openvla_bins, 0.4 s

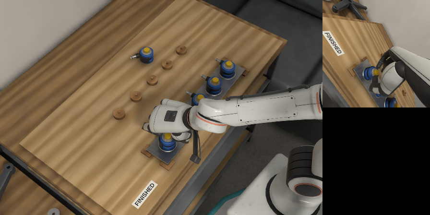R 23 93 1302, 9 34 94, -95 -26 18, 18, tips 24 39 154, 24 95 156, 9 61 103, -14 58 92, -31 56 83. Base. Camera 1190, -1 -58 -82

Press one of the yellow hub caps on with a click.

128 123 120 125 127 128 33 128 128 128 128 128 128 128 128 129 128 128 128 128 128 128 128 128 128
